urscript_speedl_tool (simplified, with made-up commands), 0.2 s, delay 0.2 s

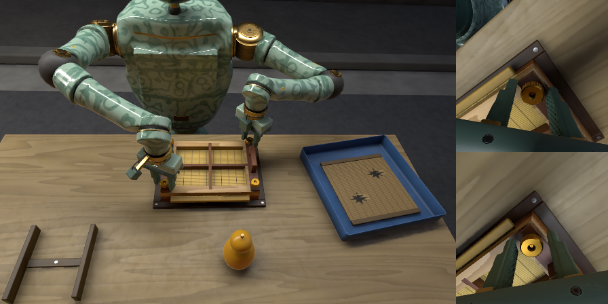R -145 720 494, 1 100 -1, -92 1 38, 38. L 110 721 671, -1 100 1, 69 1 -73, 38. Base. Camera 800, 4 76 65, 100 -5 0

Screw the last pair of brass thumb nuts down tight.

right: speedl(in_tool([-0.003, 0.002, 0.000, 0.03, -0.01, -2.26]), a=5)
right: rq_move(166)
left: speedl(in_tool([0.003, -0.003, -0.003, 0.00, -0.02, -2.24]), a=5)
left: rq_move(167)
set_base([0.000, 0.000, 0.00])
